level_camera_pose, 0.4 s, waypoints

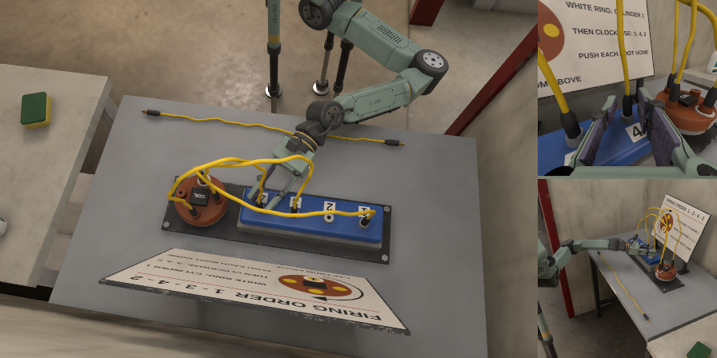R -32 795 273, -59 17 -79, -80 0 60, 33. Base. Camera 922, -2 93 38, 100 2 0
R492699318441517421420500560033 B500500500

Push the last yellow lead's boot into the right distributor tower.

R494695326442521422419494559033
